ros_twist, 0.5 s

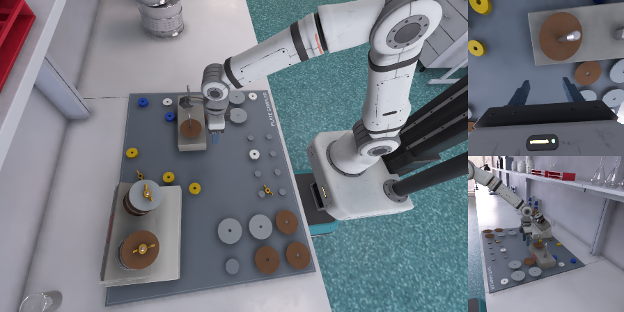R 570 -106 99, 0 -1 -100, -1 -100 1, 67. Base. Camera 618 297 710, -15 -44 -89, -99 13 10

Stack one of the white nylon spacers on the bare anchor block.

twist: {linear: {x: -0.188, y: 0.078, z: -0.055}, angular: {x: 0.00, y: 0.00, z: 0.00}}
gripper: {position: 0.053}
cmd_vel: {linear: {x: 0.000, y: 0.000}, angular: {z: 0.000}}
